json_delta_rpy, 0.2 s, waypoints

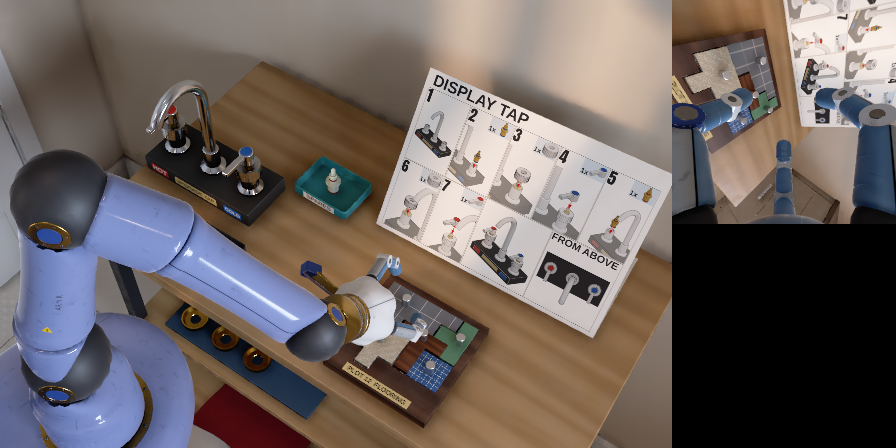R 391 -295 185, 73 -4 -69, 49 -67 56, 69, tips 0 -43 147, 37 21 147, -37 21 147. Base. Camera -199 -572 1212, 51 32 -79, 53 -85 0

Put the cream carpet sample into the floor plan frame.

{"arm": {"position": {"x": -1.0, "y": -2.0, "z": 4.0}, "rotation": {"roll": -0.3, "pitch": -1.4, "yaw": 0.0}, "thumb": {"thumb_x": 0.0, "thumb_y": 0.3, "thumb_z": 0.2}, "index": {"index_x": 0.2, "index_y": 0.0, "index_z": 0.0}, "middle": {"middle_x": -0.2, "middle_y": 0.1, "middle_z": 0.0}}, "base": {"forward": 0.1, "left": -0.2, "turn_left": 0.0}}
